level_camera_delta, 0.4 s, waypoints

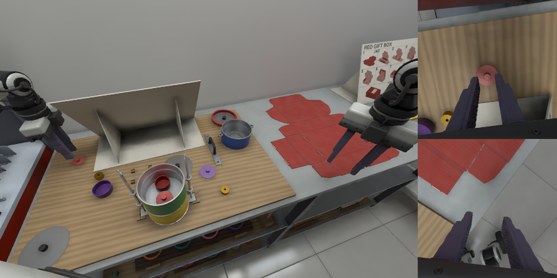R 380 389 292, 0 100 0, 71 0 -71, 49. L -493 462 396, 0 100 -1, -31 1 95, 26. Base. Head 13 45. Camera 530, 0 71 71, 100 0 0

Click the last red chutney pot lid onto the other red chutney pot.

R500500500 L500505500500500500500 B500500500
